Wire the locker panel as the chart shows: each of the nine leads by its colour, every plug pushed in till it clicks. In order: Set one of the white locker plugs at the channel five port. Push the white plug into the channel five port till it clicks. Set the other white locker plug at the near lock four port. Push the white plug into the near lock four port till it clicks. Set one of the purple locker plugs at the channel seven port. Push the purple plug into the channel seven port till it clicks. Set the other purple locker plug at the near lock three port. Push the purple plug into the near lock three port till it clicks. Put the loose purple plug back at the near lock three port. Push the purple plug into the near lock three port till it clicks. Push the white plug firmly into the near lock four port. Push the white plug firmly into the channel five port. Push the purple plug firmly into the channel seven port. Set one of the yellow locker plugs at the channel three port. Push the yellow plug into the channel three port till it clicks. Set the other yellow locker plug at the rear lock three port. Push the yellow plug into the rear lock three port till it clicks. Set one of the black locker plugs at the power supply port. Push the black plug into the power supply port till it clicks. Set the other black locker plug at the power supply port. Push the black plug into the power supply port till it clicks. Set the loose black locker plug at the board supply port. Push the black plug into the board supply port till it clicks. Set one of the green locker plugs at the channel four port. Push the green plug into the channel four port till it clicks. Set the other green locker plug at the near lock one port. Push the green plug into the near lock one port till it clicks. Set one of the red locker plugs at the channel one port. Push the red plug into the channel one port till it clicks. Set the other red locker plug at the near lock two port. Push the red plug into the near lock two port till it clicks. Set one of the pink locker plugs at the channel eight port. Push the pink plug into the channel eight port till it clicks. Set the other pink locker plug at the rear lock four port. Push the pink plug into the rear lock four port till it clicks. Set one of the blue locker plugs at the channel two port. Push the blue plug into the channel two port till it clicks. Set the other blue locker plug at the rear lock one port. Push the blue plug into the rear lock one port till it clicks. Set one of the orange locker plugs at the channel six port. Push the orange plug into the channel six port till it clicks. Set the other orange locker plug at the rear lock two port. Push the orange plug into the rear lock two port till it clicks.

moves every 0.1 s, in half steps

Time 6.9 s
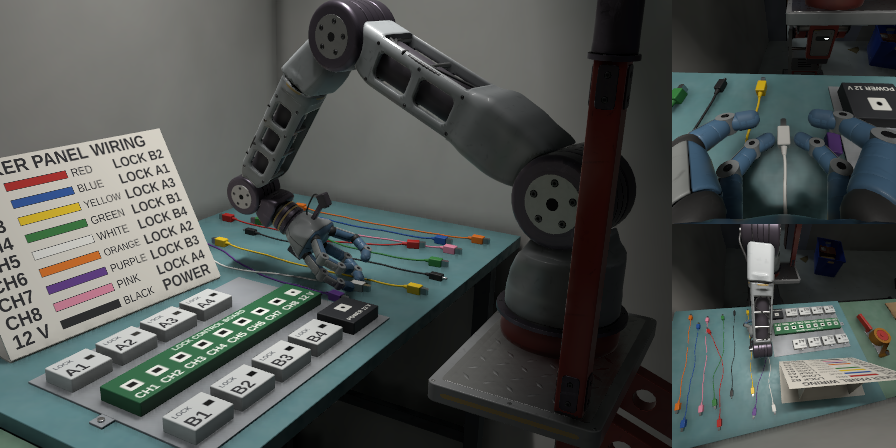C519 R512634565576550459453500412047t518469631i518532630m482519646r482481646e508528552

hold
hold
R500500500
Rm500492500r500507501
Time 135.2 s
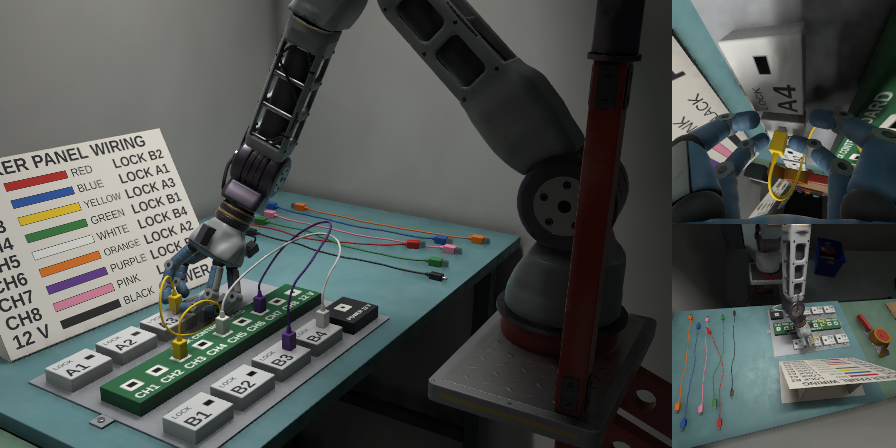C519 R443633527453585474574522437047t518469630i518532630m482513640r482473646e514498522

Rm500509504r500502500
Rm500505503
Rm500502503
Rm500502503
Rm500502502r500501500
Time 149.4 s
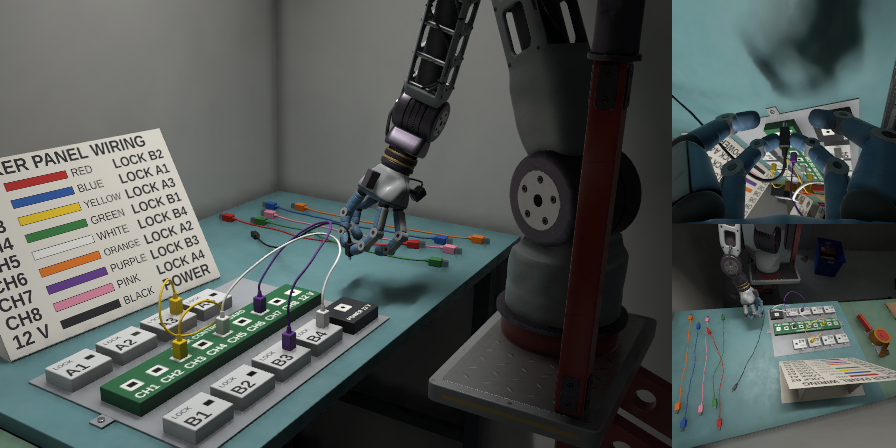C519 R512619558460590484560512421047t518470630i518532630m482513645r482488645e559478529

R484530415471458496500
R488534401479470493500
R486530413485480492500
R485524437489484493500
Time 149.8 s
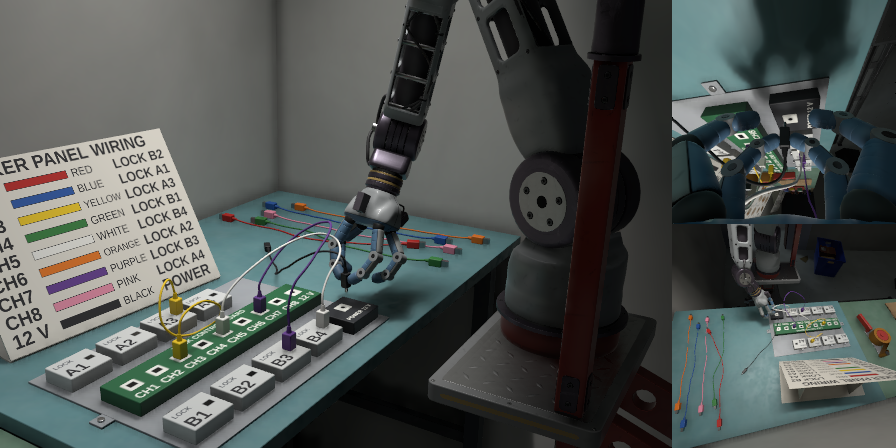C519 R510626539470588463576498435047t518470630i518532630m482513645r482488645e550482533

R489514467
hold
hold
hold
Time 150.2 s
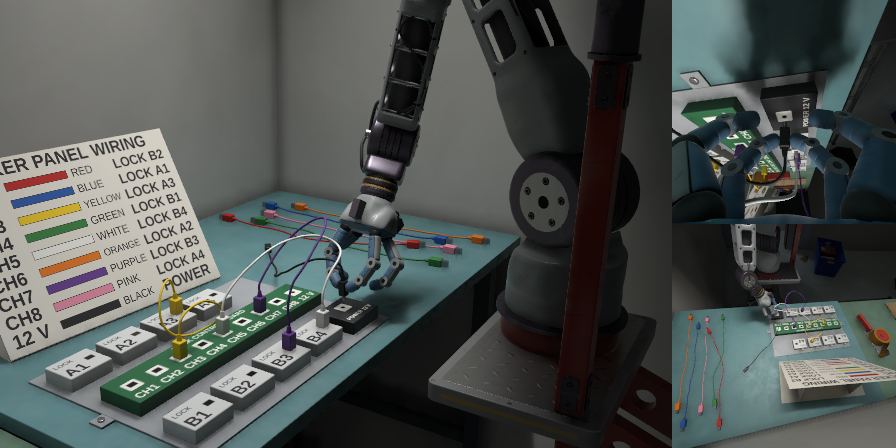C519 R509627536472588461578497437047t518470630i518532630m482513645r482488645e547483533

hold
hold
Rm500493501r500508500
Rm500487494r500513494
hold
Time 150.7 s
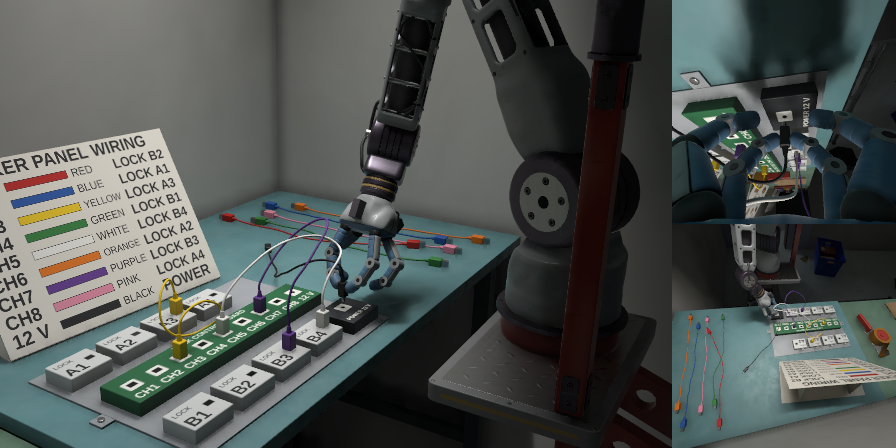C519 R509627536472588461577497437047t518470630i518532630m482513646r482489645e547483533

Rm500486492
hold
Rm500487494
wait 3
R502506498499498506500
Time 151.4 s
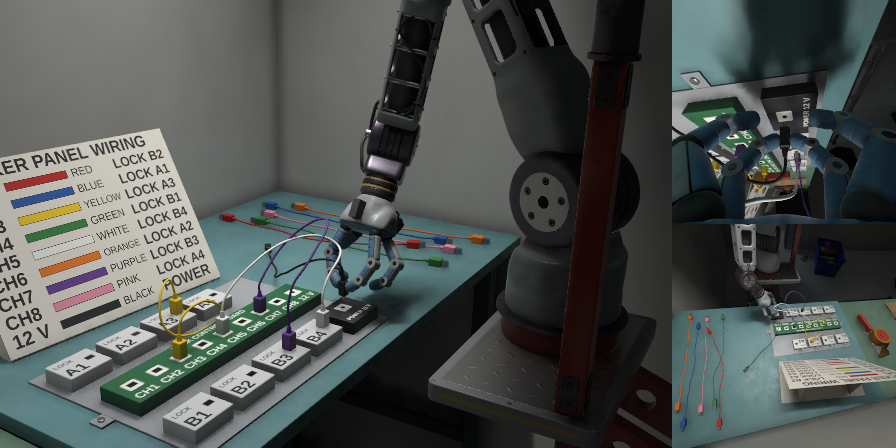C519 R509627536472588461577497437047t518469630i518532630m482513645r482489644e547483533

R501510496498498512500
R502512498
R502512500
R500512500
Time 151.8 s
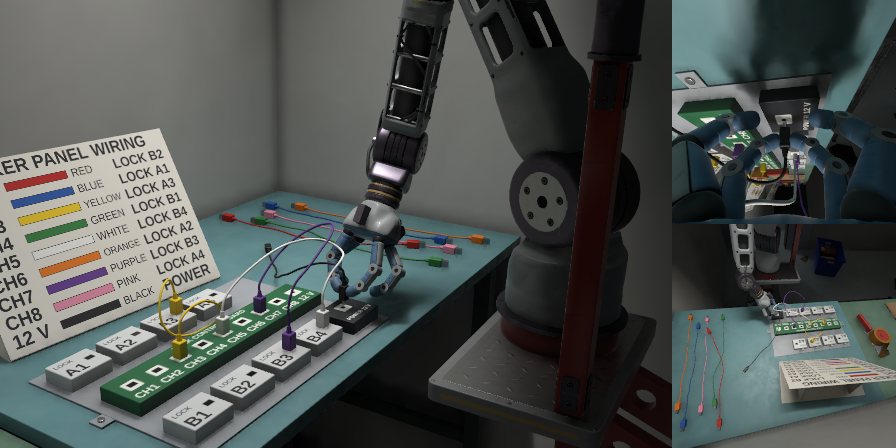C519 R509629535467586460578500438047t518469630i518532630m482513645r482489644e546485537

R500512500
R498512498
R497512496
R497510496
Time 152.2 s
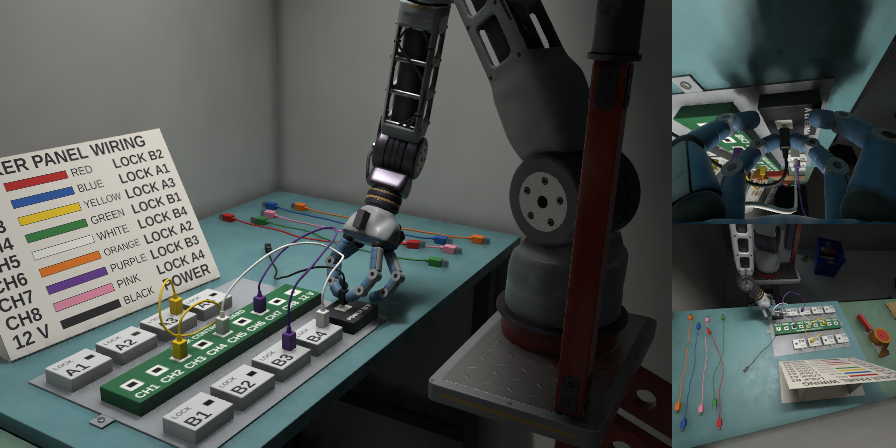C519 R509631535467586460578501438047t518469630i518532630m482513645r482489644e545487538

hold
R500506500500500500500
hold
hold
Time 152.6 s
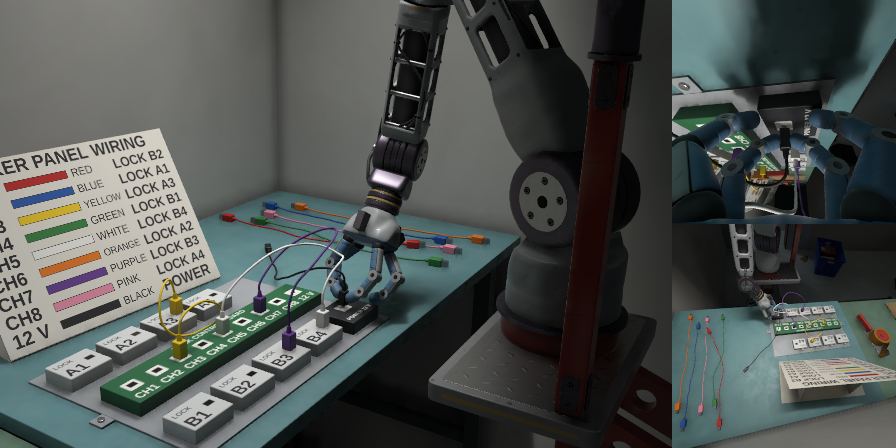C519 R509632535467585460578501437047t518469630i518532630m482513644r482489643e545487539

hold
Rm500499499r500500499
Rm500506499r500494499
hold
Rm500506498r500494498
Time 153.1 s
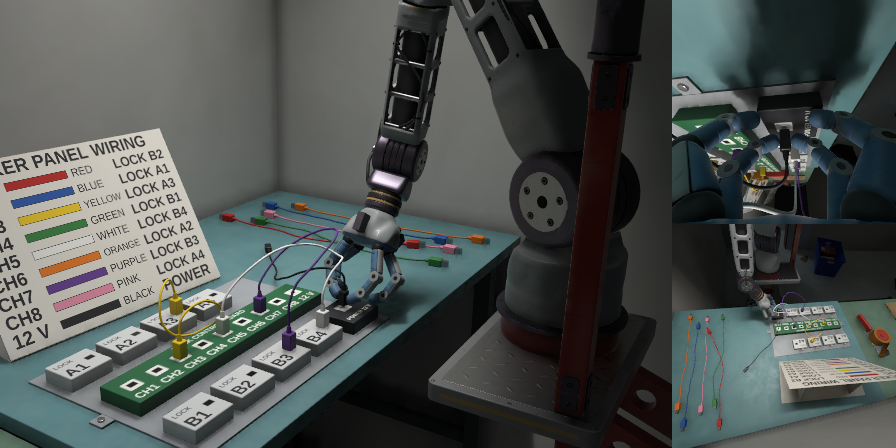C519 R509632535467585460578501437047t518469630i518532630m482516643r482485642e544488539

Rm500506501r500492501
Rm500503502r500496503
Rm500499502r500500502
Rm500498502r500502502
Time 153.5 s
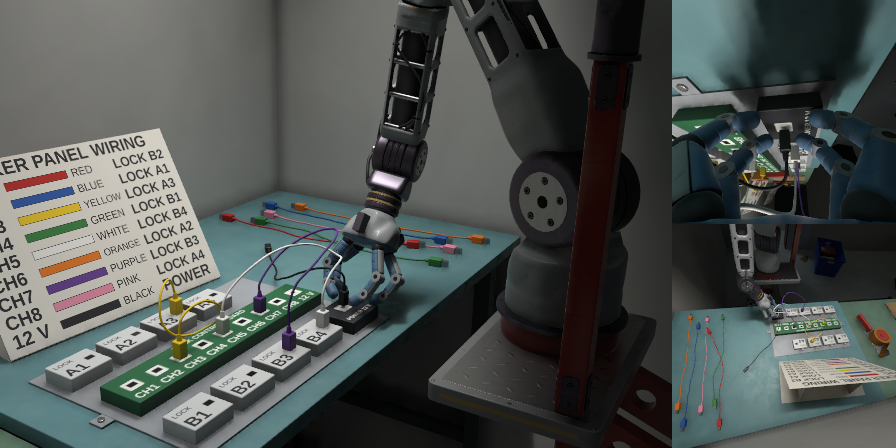C519 R509632535467585460578501437047t518469630i518532630m482521645r482479644e544487539

Rr500501502
hold
Rm500500501
hold
R500496500
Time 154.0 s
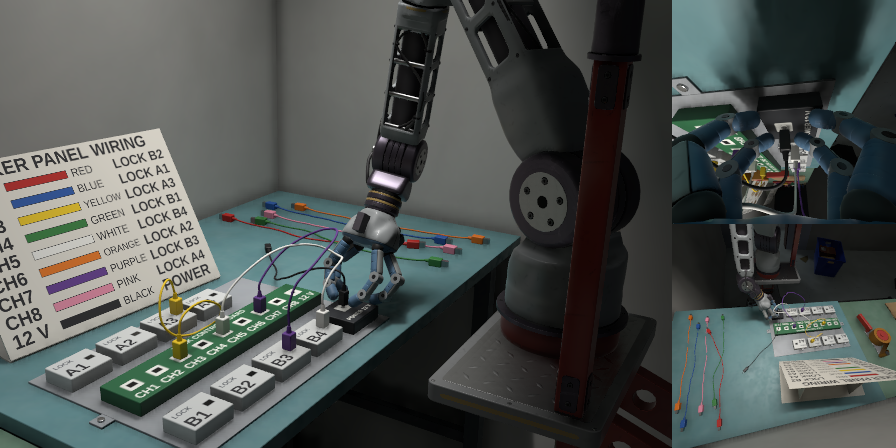C519 R509632535467585460578501437047t518470630i518532630m482520647r482480646e544487539

R500474500
R498456498
R500468498
R500490500
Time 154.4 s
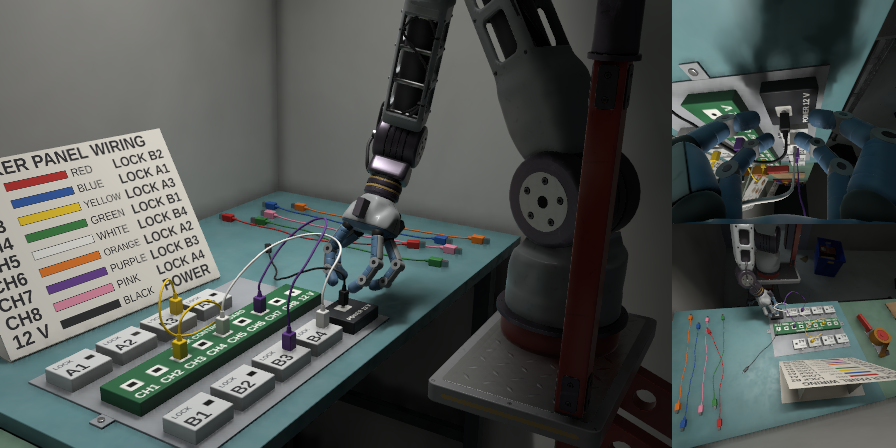C519 R509626535467586460578501437047t518470630i518532630m482520647r482480646e548483534

hold
hold
Rm500493500r500507500
Rm500492500r500507501
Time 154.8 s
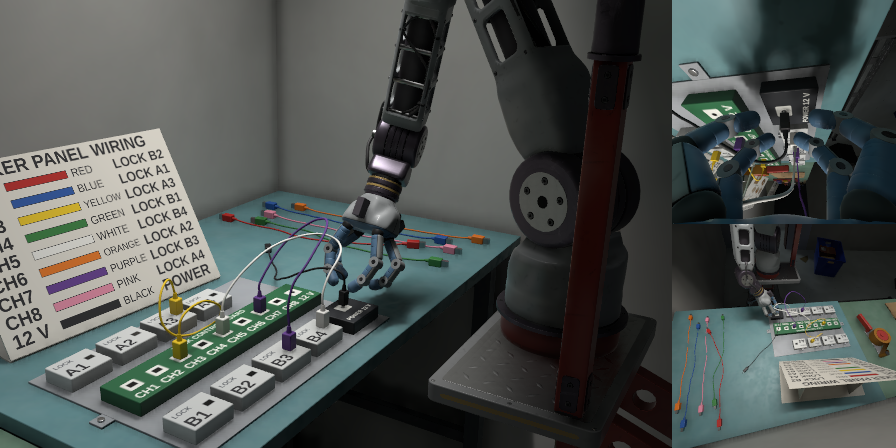C519 R509626535467585460578501437047t518470630i518532630m482517647r482483646e548483534

Rm500492500r500507500
Rm500491499r500509499
hold
Rm500495499r500506499
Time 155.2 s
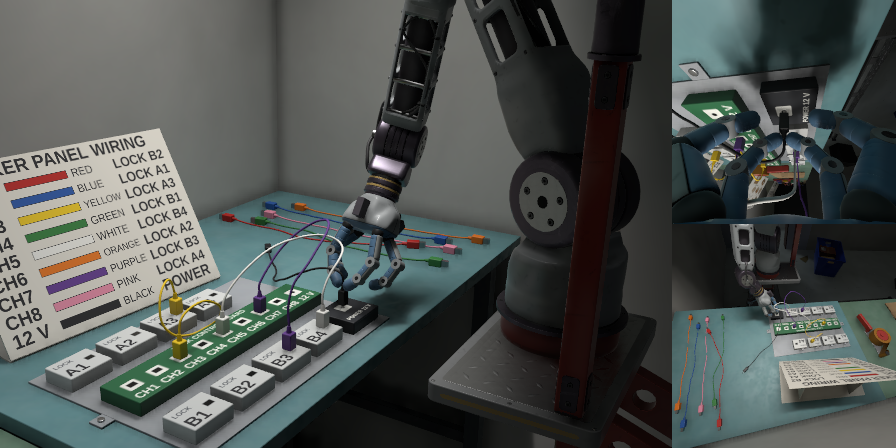C519 R509626535467585460578501437047t518470630i518532630m482509647r482491647e548483534

Rm500495499r500505499
Rm500493498r500508498
Rm500491496r500511496
Rm500489495r500512495
Rm500488494r500514494
Rm500486494
hold
R500508498
R498516498
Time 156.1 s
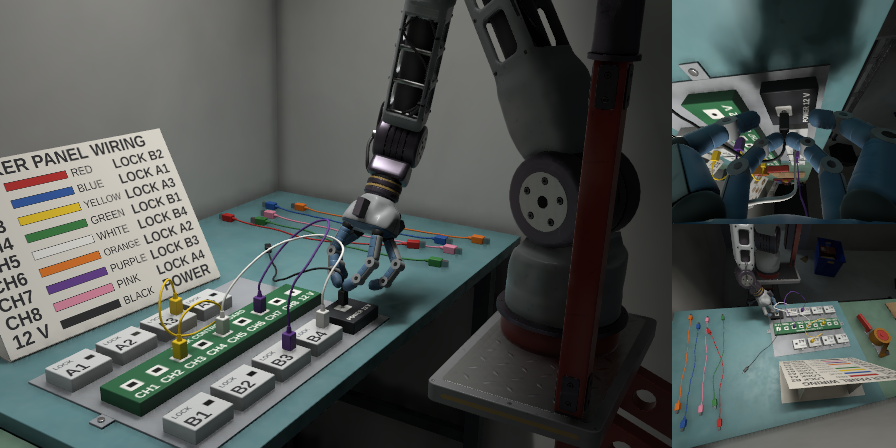C519 R509626535467585460578501437047t518470630i518532630m482509647r482492647e548483534

R498520498
R500522498m500497499r500503499
R500518498m500495498r500505498
Rm500493497r500507497
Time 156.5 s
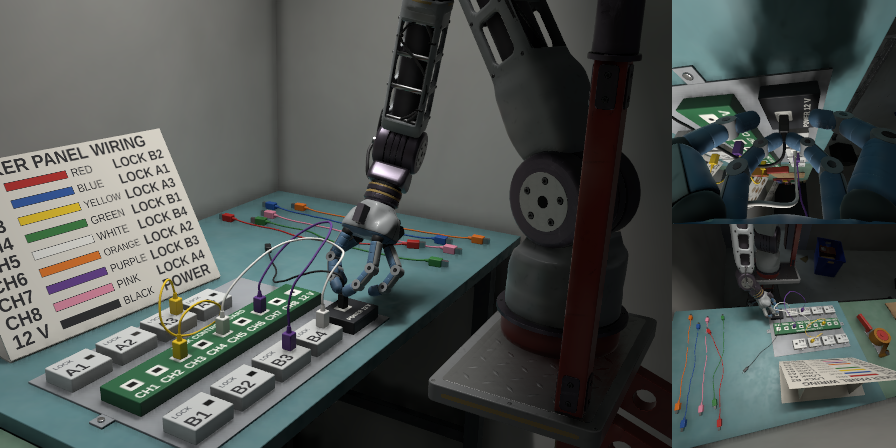C519 R508628535467585459578501437047t518469630i518532630m482508646r482491646e546485536

R500504500m500491497r500509496
R502496502m500489496r500511496
R502496502m500490497
hold
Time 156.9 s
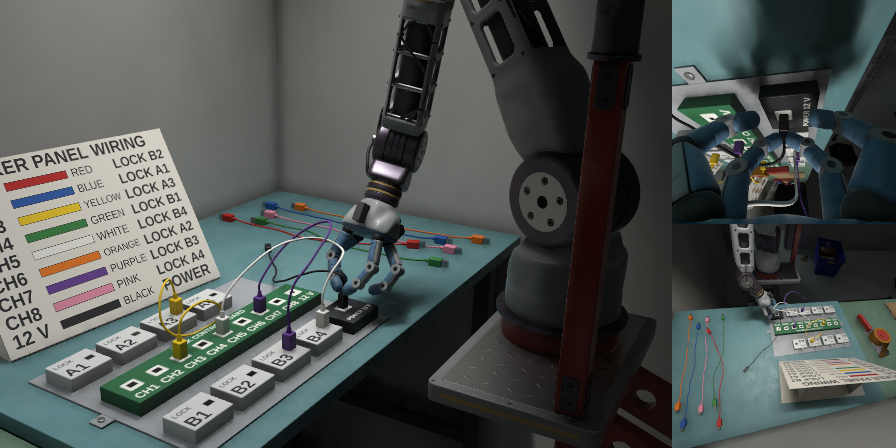C519 R509628535467585460578501437047t518469630i518532630m482508646r482491646e547485535

hold
Rm500506499r500494499
hold
Rm500506499r500494499
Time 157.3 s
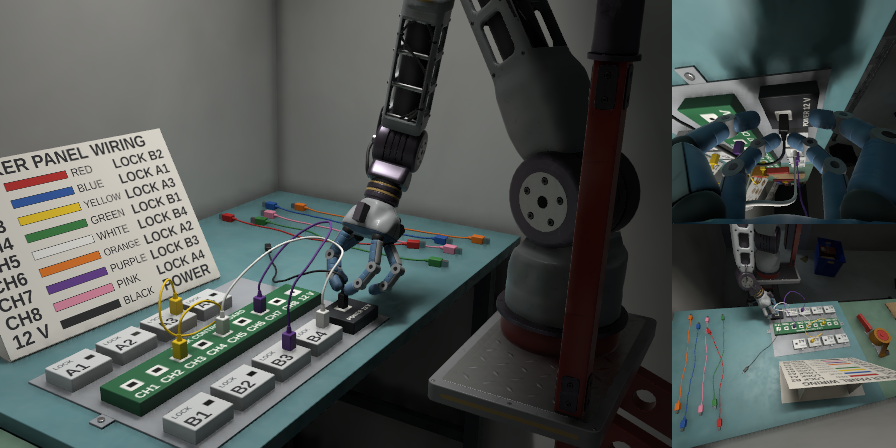C519 R509628535467585460578501437047t518470630i518532630m482512645r482487645e547484535

Rm500507500r500492500
Rm500508501r500493501
Rm500506501r500496501
Rm500503501
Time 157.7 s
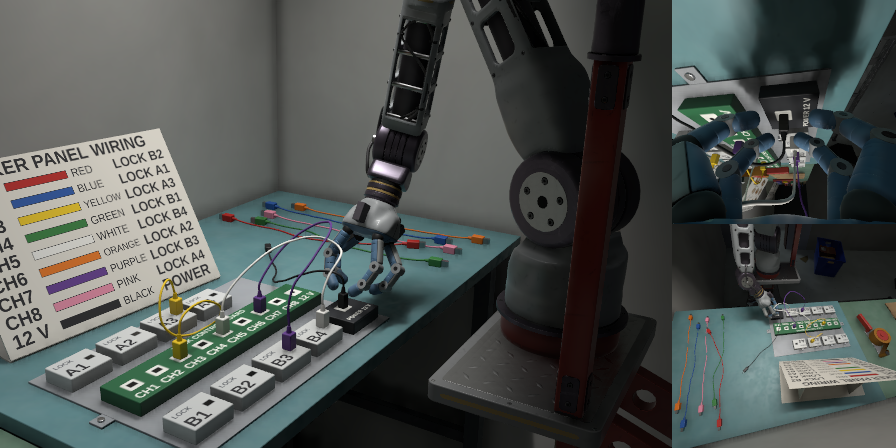C519 R509628535467585460578501437047t518469630i518532630m482520646r482480646e547484535

hold
hold
R514490516502508502500
R531478536505518503500
R548460556509526505500
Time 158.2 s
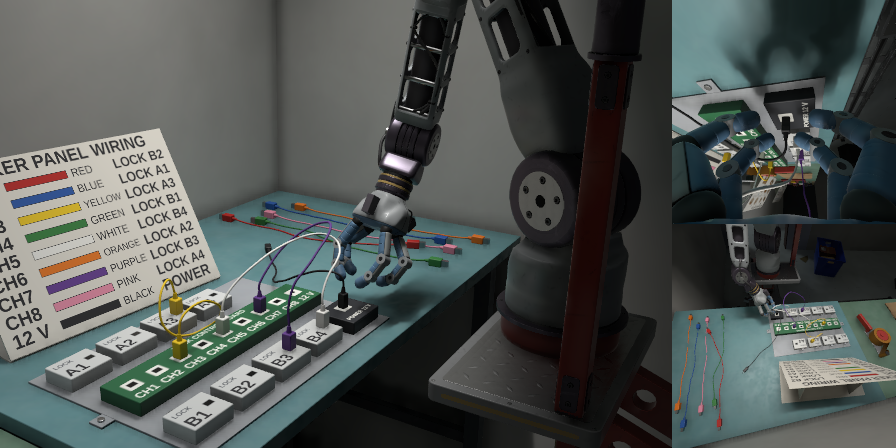C519 R513624540462586465572503431047t518470630i518532630m482520647r482481646e551482535

R554448569515528506500
R537440578527520506500
R508442584539506505500
R471452583554488497500
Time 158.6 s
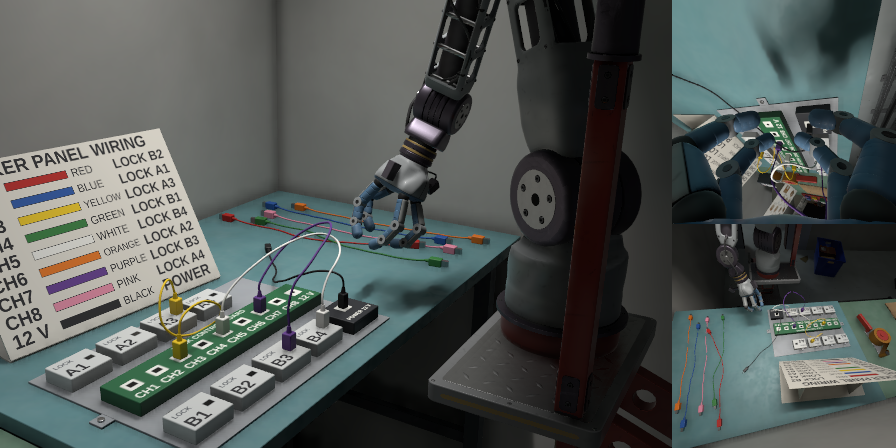C519 R518612558456589490564523427047t518470630i518532630m482520647r482481646e565475524

R441464581565476489500
R421478574569468484500
R417488568570464480500
R414496562569466476500
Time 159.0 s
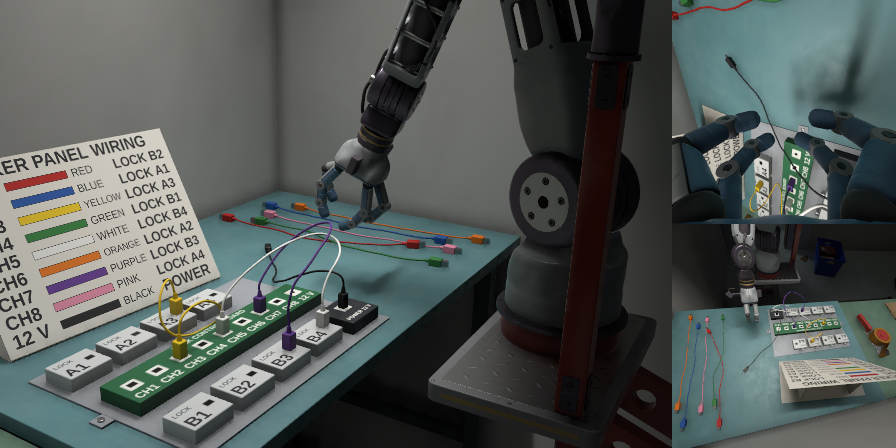C519 R502608575466590526583542463047t518470630i518532630m482520647r482481646e559474517

R415500560567468473500
R417504560567472471500
R417508558564476469500
R417518558562480467500
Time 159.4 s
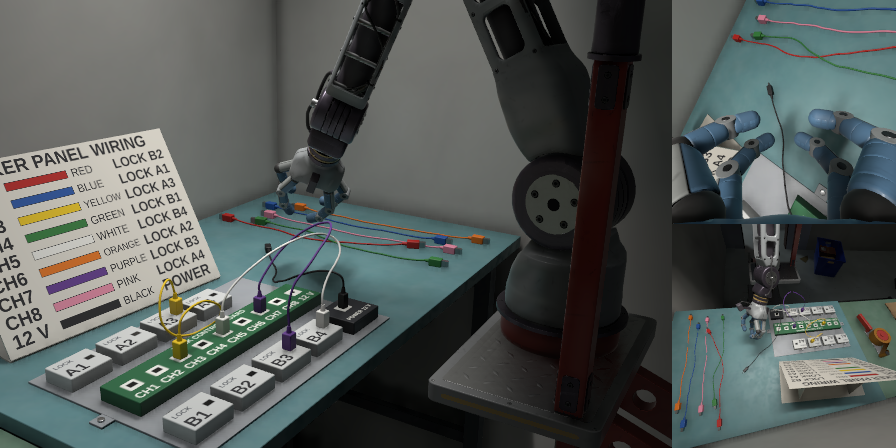C519 R486609589476576560595531498047t518470630i518532630m482520647r482481646e542480520

R419532560560484467500
R423550559556488468500
R429566554550492469500
R450568535533496477500
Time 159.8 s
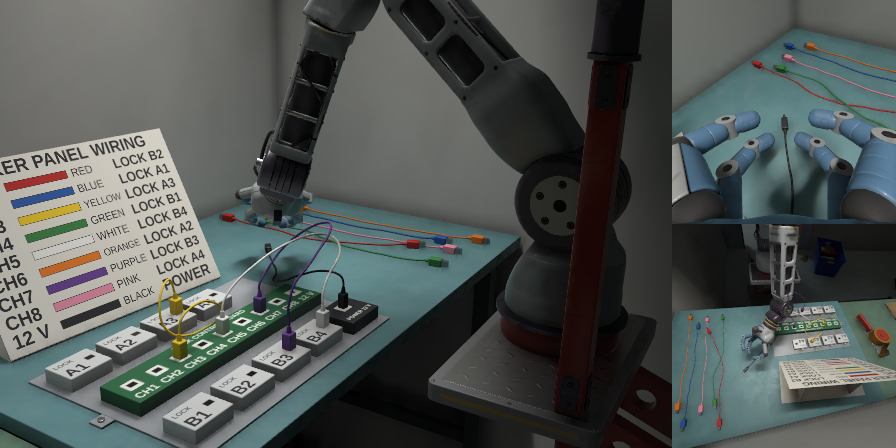C519 R471620603486554583599505513047t518470630i518532630m482520647r482481646e517498528

R476560515516498486500
R492536503507498493500
hold
hold
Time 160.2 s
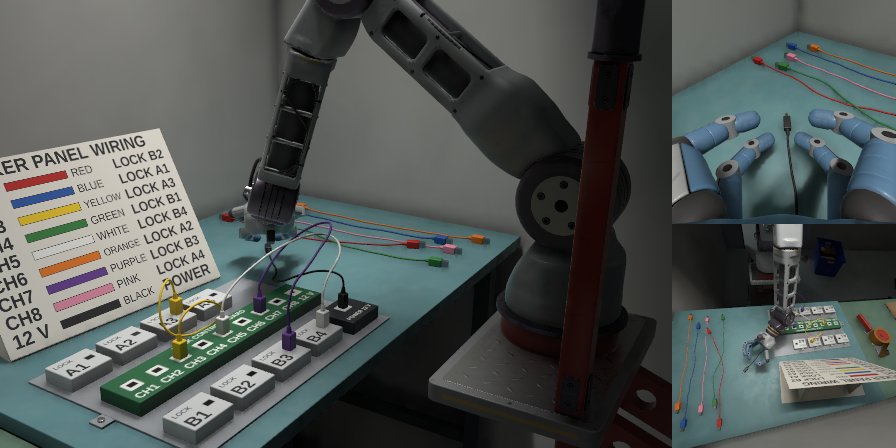C519 R469626604488550586599500514047t518470630i518532630m482520647r482481646e509507531

R498502500
R498502502
R500508512
R502518526500498500500
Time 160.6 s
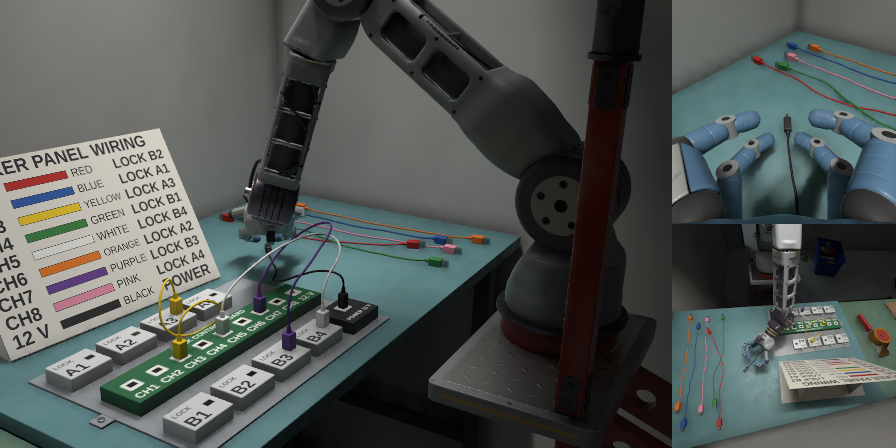C519 R469627605487550586599500514047t518470630i518532630m482520647r482481646e509508532

R502530540500496500500
R500538546500496500500
R499538538
R497530523
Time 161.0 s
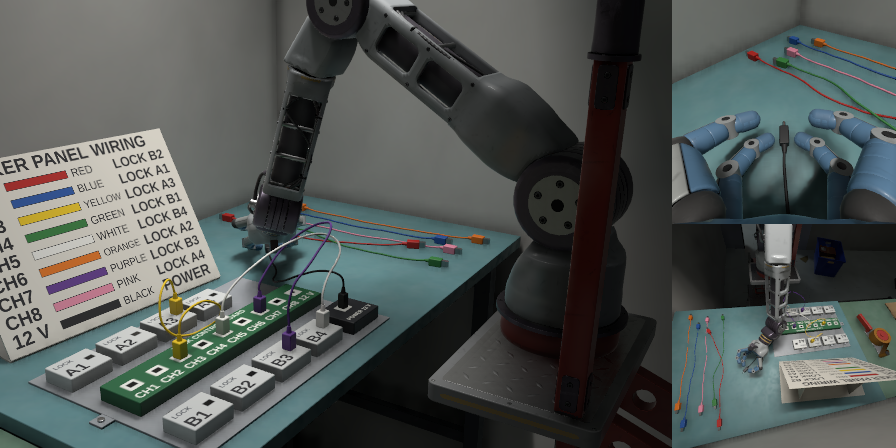C519 R469634614486550585599500516047t518470630i518532630m482520647r482481646e508515539

R497516510
hold
Rr500500501
hold
Rm500494501r500506501
Rm500487496r500514495
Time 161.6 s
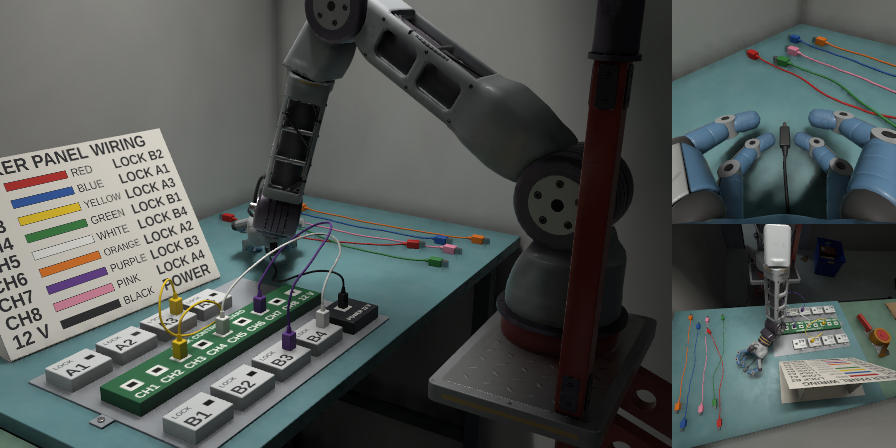C519 R469635615486550585599500516047t518469630i518532630m482518647r482482647e507516540

Rr500513495
Rm500493496r500507496
Rm500494497r500507497
hold
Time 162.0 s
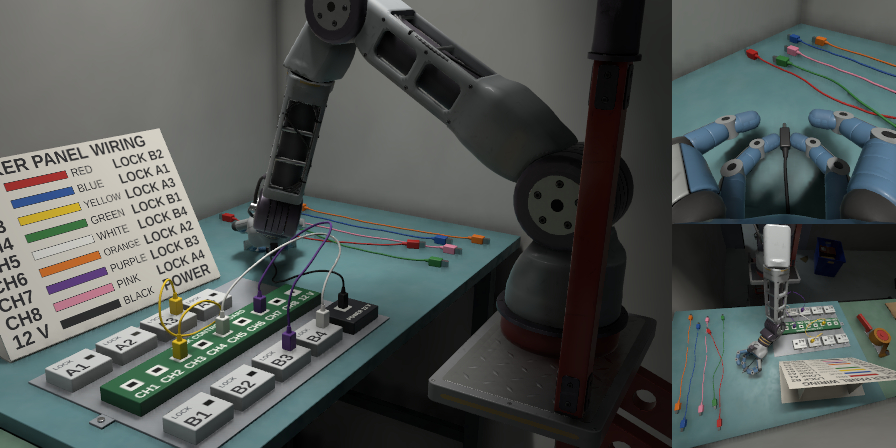C519 R469636615486550585599500516047t518470630i518532630m482514645r482488644e507517540

hold
Rm499494498
Rm499494498
Rm499494498
Rm499494498
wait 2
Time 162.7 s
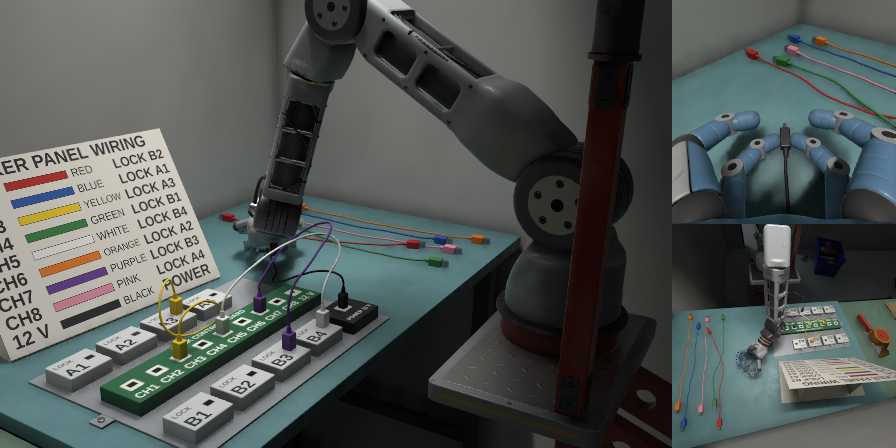C519 R469636615486550585599500516047t518469630i518532630m482514645r482489644e507517540

R501476496502500502500
R503450494503502508500
R507436489500518526500
R510442486496534543500
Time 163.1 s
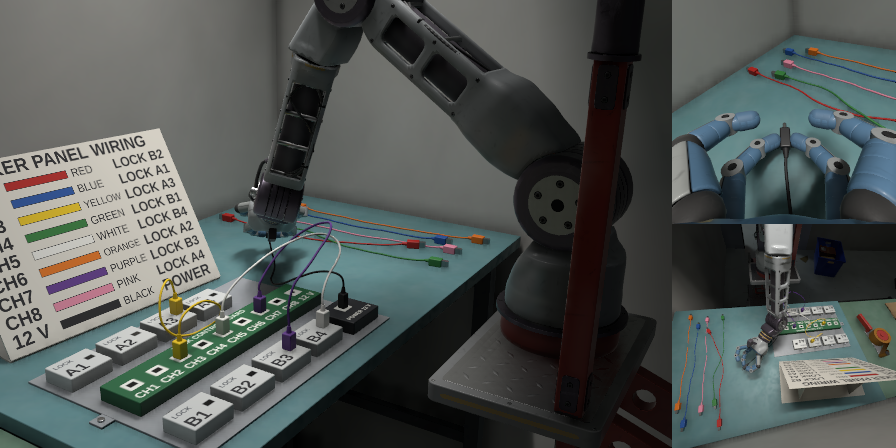C519 R470625613487548587599513508047t518469630i518532630m482514645r482489644e510511537

R512450484493542549500
R512460484493544551500
R511468480495544551500
R513472478495544551500
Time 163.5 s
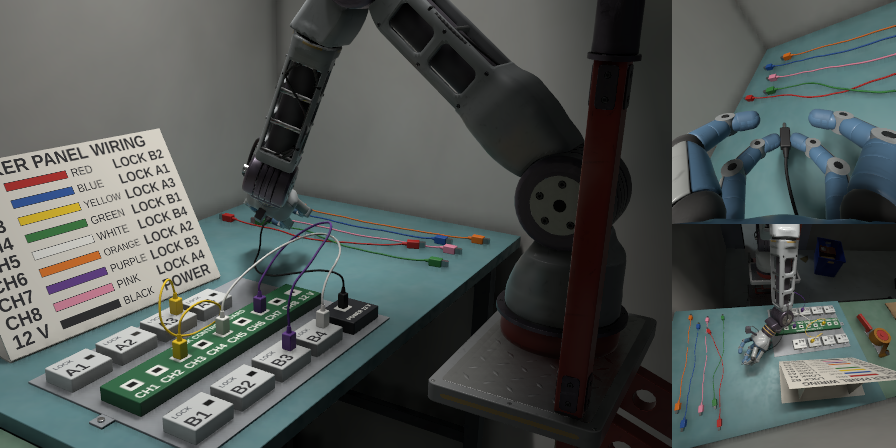C519 R473617609497549587584549476047t518470630i518532630m482514645r482489644e513504531

R511476478495544551500
R509478477495546549500
R509482475495546549500
R508482473497544551500
